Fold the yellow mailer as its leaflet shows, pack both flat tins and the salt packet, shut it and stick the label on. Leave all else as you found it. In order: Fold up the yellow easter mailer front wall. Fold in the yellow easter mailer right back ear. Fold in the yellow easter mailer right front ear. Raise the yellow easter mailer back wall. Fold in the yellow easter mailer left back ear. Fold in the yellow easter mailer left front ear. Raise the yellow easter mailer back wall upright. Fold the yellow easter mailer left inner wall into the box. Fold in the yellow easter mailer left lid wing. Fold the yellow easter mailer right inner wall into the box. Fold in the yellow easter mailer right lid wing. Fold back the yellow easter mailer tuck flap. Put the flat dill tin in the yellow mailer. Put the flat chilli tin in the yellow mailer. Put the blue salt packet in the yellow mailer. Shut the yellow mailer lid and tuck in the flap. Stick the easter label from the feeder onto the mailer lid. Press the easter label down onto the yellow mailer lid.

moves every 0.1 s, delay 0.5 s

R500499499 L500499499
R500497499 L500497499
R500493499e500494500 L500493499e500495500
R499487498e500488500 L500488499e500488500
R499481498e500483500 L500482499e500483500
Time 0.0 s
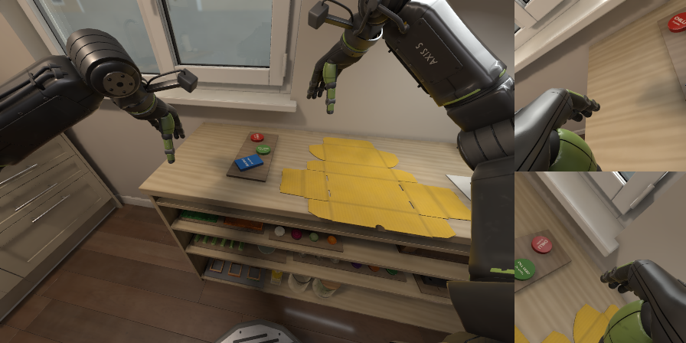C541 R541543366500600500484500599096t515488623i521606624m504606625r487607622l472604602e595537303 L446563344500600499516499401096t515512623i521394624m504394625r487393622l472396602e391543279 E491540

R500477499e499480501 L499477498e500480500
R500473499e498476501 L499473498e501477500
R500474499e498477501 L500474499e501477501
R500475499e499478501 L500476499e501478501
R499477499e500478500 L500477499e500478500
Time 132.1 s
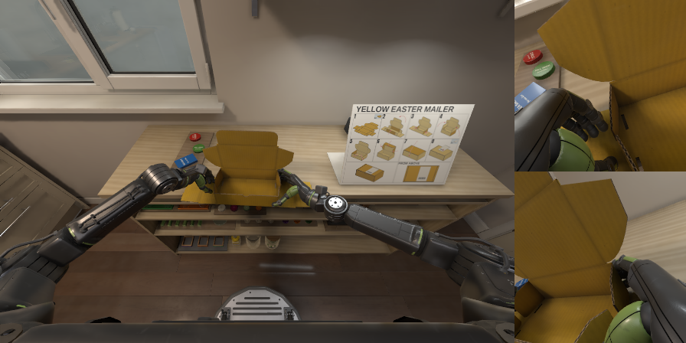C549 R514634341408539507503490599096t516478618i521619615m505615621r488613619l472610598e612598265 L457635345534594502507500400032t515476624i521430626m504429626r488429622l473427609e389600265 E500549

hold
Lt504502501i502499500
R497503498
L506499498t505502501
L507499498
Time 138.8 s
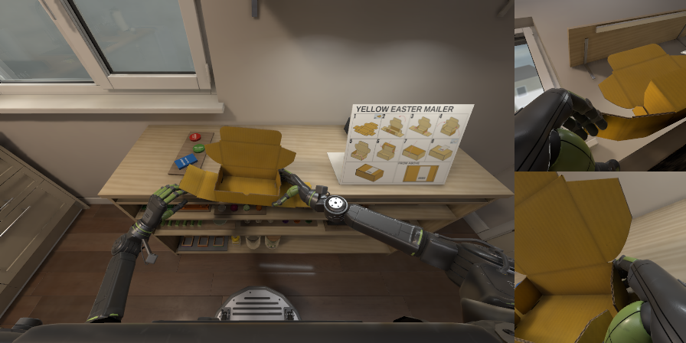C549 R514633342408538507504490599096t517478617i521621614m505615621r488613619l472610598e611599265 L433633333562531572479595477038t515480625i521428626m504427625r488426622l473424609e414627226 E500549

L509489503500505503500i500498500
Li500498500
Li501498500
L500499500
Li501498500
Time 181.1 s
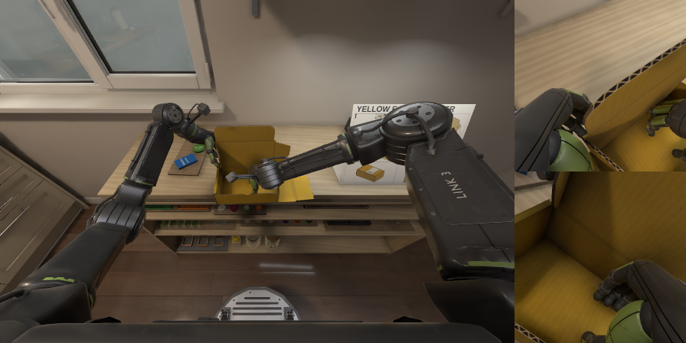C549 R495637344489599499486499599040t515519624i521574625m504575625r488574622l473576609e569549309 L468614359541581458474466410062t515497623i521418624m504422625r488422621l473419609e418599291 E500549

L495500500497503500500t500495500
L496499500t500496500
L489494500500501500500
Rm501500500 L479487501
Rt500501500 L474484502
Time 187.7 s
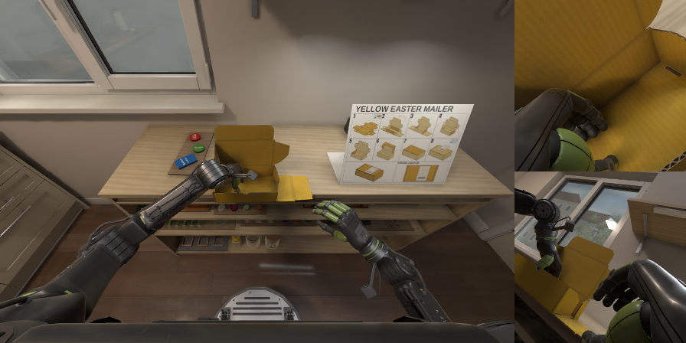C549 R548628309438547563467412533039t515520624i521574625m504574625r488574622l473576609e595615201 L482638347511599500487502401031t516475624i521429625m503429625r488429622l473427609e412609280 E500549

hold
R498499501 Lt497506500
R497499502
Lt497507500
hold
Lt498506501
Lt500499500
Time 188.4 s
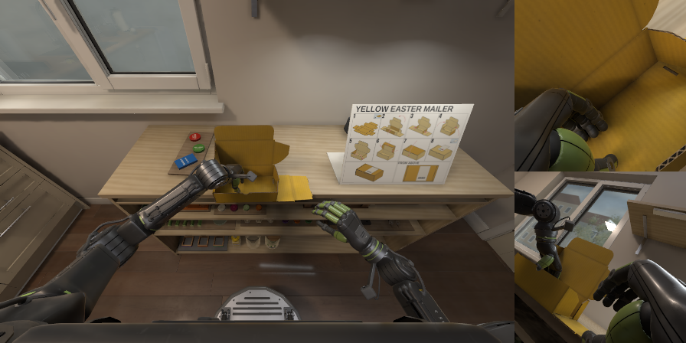C549 R548628309438547563467412533039t515520624i521574625m504574625r488574622l473576609e595615201 L482638347511599500486502401030t515474624i521429625m504430625r488429622l473427609e412609280 E500549

R499501501m500499500r500499500l500499500 Lt501493499i500503500m500501500
R498511503502504502500 L499510498t501488498i500505499m500503499
R498522506505509504500 L499512498t501488498
R497526507507512504500e452523497 L499512498498501500500
R496527508506512503500e453520500 L498512498t501493499
R496528509506511504500e461515504 L498511497499502500500t501498500i500499501m500501501
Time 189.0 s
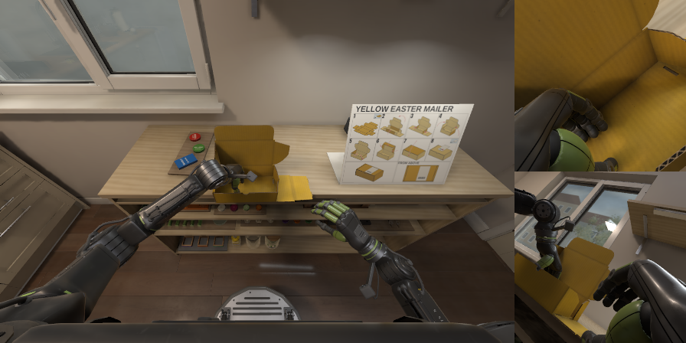C549 R547628309438547563467412533039t515520624i521574625m504574625r488574622l473576609e595615201 L482638347511599500486502401033t514478624i521429625m504430625r488429622l473427609e412609280 E500549

R497528509506511504500e469512508 L499511497499502501500t501501501i500498501
R498527508506512504500e474510510 L499511496498502501500t500503501m500500501
R497527507506512504500e476509513 Lt500505501
R497527508506511504500e478509517 L499511495498501500500i500499500
R497525508505510503500e482508518 L499511495498502500500t500506501i500498500
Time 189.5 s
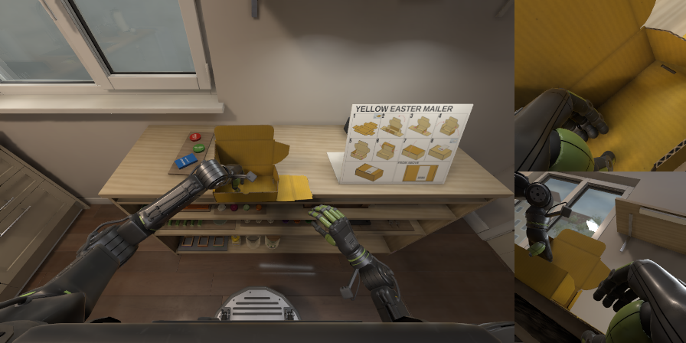C549 R547639312446538575477407530039t515520624i521574625m504573625r488574621l473576609e577623201 L482638347511599500485502401022t515470623i521434624m504431623r488429622l473427609e412609280 E500549

R498515505503507502500e490505512 Lt499507502m500500502
hold
R501500500
hold
R500500500
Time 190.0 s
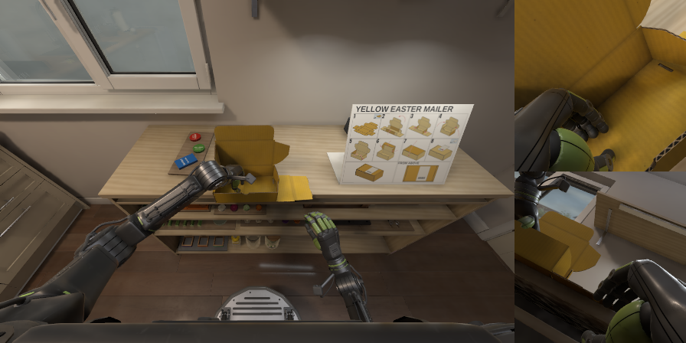C549 R546653317461524589490403522039t515520624i521574625m504573625r488574621l473576609e563629207 L482638346510599501482502402022t516468622i521432625m504430623r488430622l473427609e411609280 E500549

hold
R500499505 L499512495
R501497513500499500500e512502509 L499513495t499508502
R502495519500498500500e519502514 L499514495
R503495520500497500500e520501516
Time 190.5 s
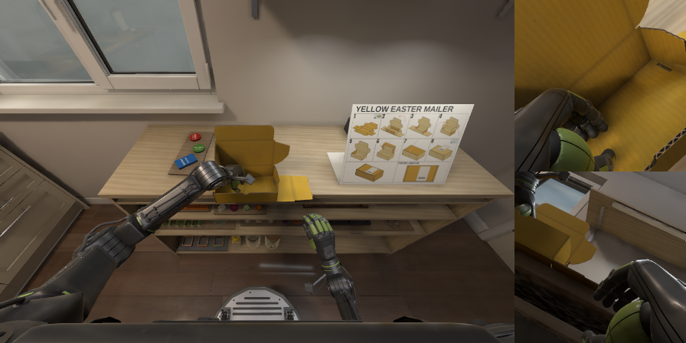C549 R546657318466521592493402520039t515520624i521574625m504573625r488574621l473576609e560631210 L482638346510599501481503402022t516468622i521431625m504431624r488430621l473427609e411609279 E500549

R503495521e518501517
R503495521500498499500e518500518
R502496516e513499514
hold
hold
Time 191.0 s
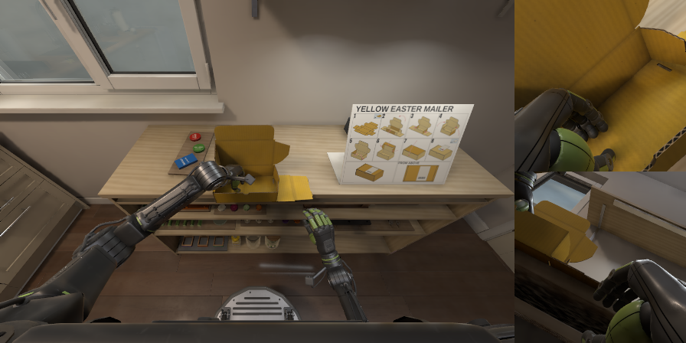C549 R546656325464521591493402519039t515520624i521574625m504573625r488574621l473576609e566631216 L482638346510599501481503402022t516468622i521431625m504431624r488430621l473427609e411609279 E500549

R500500500
hold
R500493502499497500500
R500482503498493499500
R500475503497490498500
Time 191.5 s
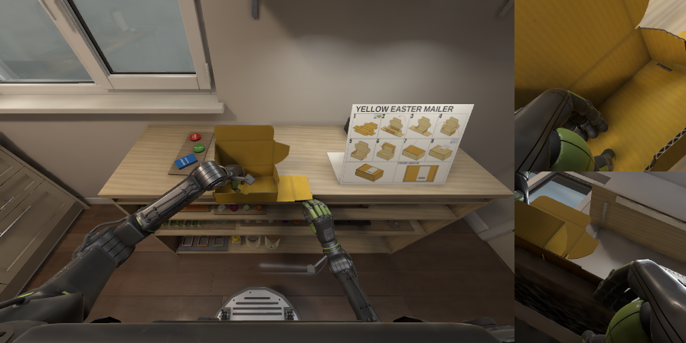C549 R547654331462521590492402519039t515520624i521574625m504573625r488574621l473576609e572631221 L482638346510599501481503402022t516468622i521431625m504431624r488430621l473427609e411609279 E500549

R500473503497489498500
R500472504497489498500
R500472505497489498500
R499472505497489498500m500501500
R497473505497489498500
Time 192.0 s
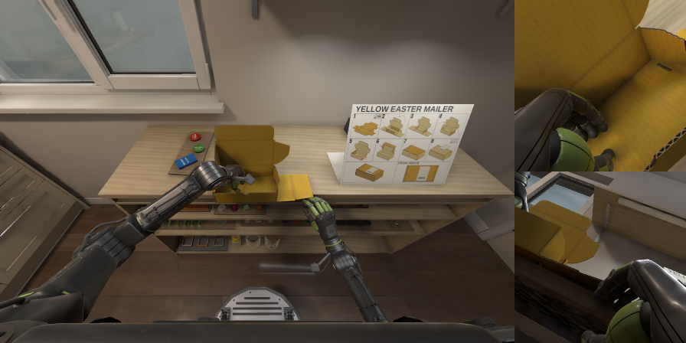C549 R547650332457523587489403520038t515520624i521574625m504573625r488574621l473576609e575630221 L482638346510599501481503402022t516468622i521431625m504431624r488430621l473427609e411609279 E500549

R493475506497490497500
R487478507498490495500
R484479508499491494500
R483480508499491494500
R482482508500492494500i500502501
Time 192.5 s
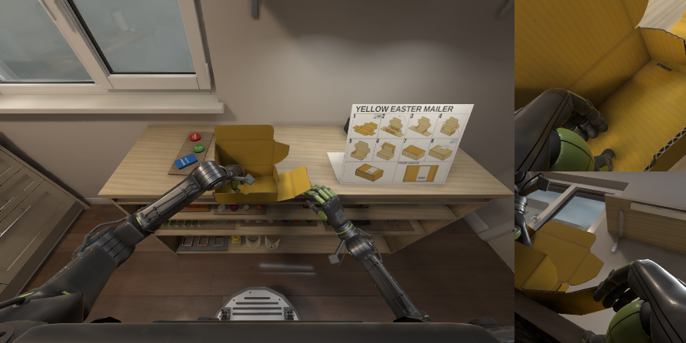C549 R546634333440530574480405523038t515520624i521572625m504573625r488574621l473576609e595622225 L482638346510599501481503402022t516468622i521431625m504431624r488430621l473427609e410609279 E500549

R481484508501493494500
R479487509502495494500
R478489511503497493500
R477492512503499493500
R477494512504500494500
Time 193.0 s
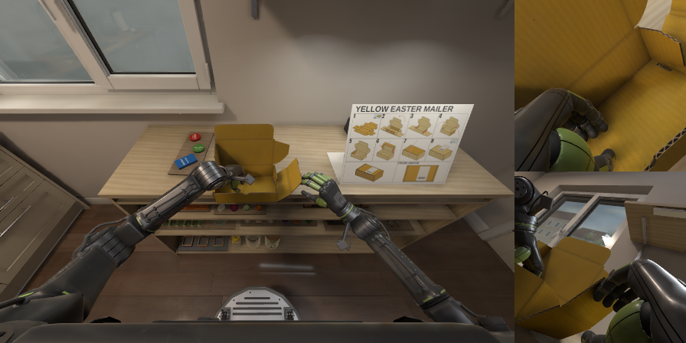C549 R538624337431538562467408521038t515520624i521573625m504573625r488574621l473576609e605615236 L482638346510599501481503402023t516468623i521431625m504431624r488430621l473427609e410609279 E500549

R476497512505499495500
R477499513505499495500
R478502512505501492500
R481505509504502488500i500501499
R485506506503502484500
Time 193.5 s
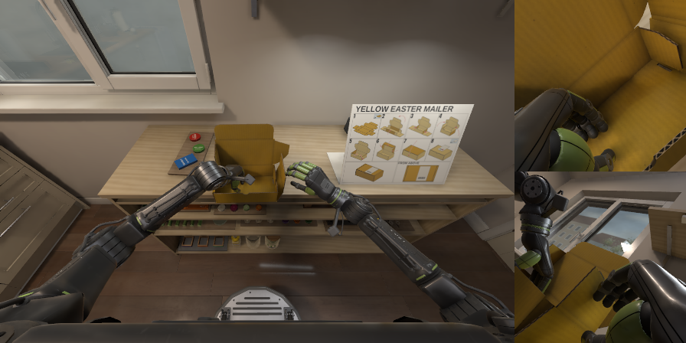C549 R527619342433543560455412514038t515520624i521573626m504573625r488574621l473576609e606613247 L482638346510599501481503402023t516468623i521431625m504431624r488430621l473427609e410609279 E500549

R490506504501501482500
R493505503500499481500
R494504502500499481500
R495503502501499482500t500503500m500499500
R495503501501498483500t501507499i500497500m500498499r500496500l500496500 L499514495
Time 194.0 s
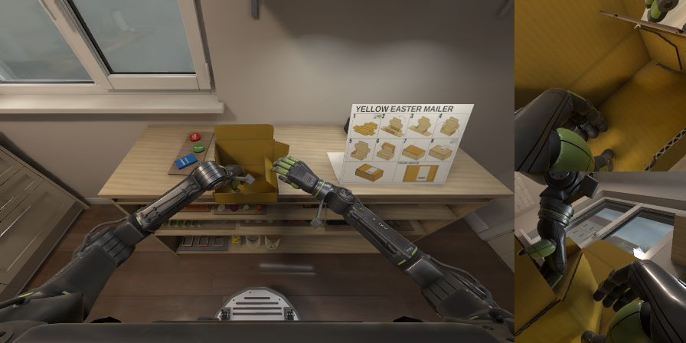C549 R517620348442550565440420507039t515520624i521574625m504573625r488574621l473576609e604611257 L482638346510599501481503402023t516468623i521431625m504431624r488430621l473427609e410609279 E500549

R495504501501498483500t501509499i500496500m500497499
R495504501500498483500t501507499i500497500
R494504501500497483500t500504499i500498500m500499500r500498500l500498500
R493505501501497482500t500502500i500499500
R495507501501497483500t500501500m500501501
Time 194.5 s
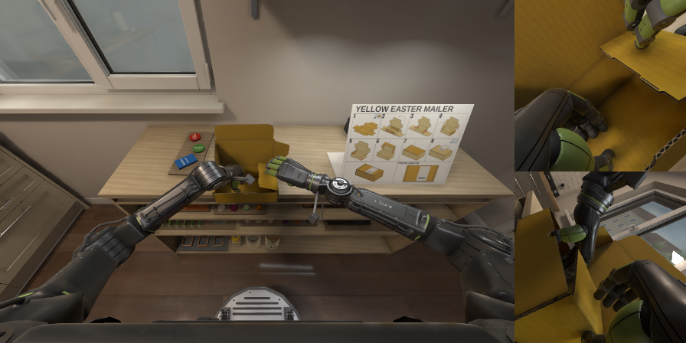C549 R514623349460565565417444505037t515521624i521575625m504573625r488573621l473575609e613588274 L482638346510599501481503402023t516468623i521431625m504431624r488430621l473427609e410609279 E500549

R497512501501496488500t501500500i500501500
R497514501502496494500t501500500
R498510499501497498500t500499500
hold
Rt500499500i501500500
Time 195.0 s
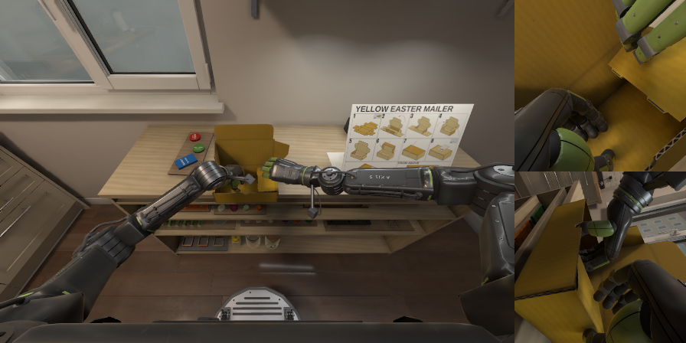C549 R513625350479572566404472500034t515523624i521573625m504571625r488569621l473571609e607559292 L482638346510599501481503402023t516469623i521431625m504431624r488430621l473427609e411609279 E500549

hold
R498502498500500499500t501503500i501498500
R499505498502500496500t501506499i500496500m500499499
R500507497504500493500t501507499m500498499r500499500l500499500
R500509497504501492500i500496500
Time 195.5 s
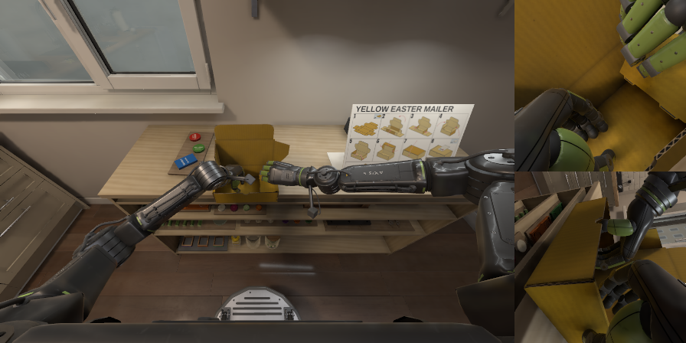C549 R513629350481572566403477496037t515522624i520575625m504572625r488569621l473571609e605560293 L482638346510599501481503402023t516469623i521431625m504431624r488430621l473427609e411609279 E500549

R501508497504501492500i501496500l500498500
R501506498503500492500t500503500i501495499m500498500r500499500
R502504499502500492500t500505499m500498500r500498500l500498500
R503502499502500493500t500505499i500495499m500497500
R503501499502500494500t500506499i500494500r500498500l500498500
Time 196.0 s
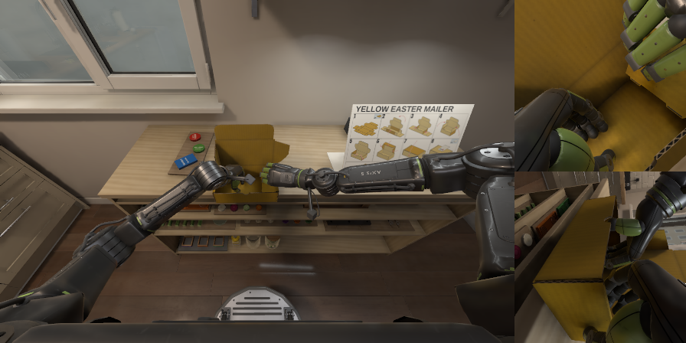C549 R514631350487570570401485496030t515527623i520574625m504570625r488568621l473570609e603556295 L482638346510599501481503402023t516469623i521431625m504431624r488430621l473427609e411609279 E500549

R501500499501500496500t500506499i500494499m500497500e497495502
Rt500506499i500493499m500497500r500498500l500498500
Rt501507498i500492498m500496499r500497500l500498500
Rt501508497i500491498l500498500
Rt501509497m500496499l500498500 L500499500500500500500
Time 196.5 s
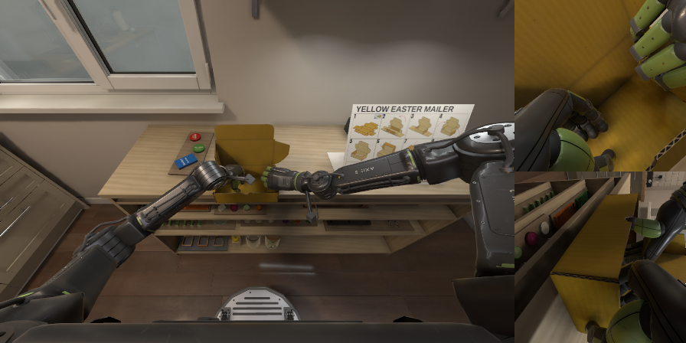C549 R516633350496567574400499496021t516533622i521571625m504567625r488566621l473568609e598550299 L482638346510599501481503402023t516469623i521431625m504431624r488430621l473427609e411609279 E500549

Rt501510497i500490498
R500499499t501511497 Lm500498501
Rt501513496i500489498m501496499r500499500 Lm500499500
Rt501515495i500488498m501495499l500499500
Rt501516494i500487497r500498500 L499502497
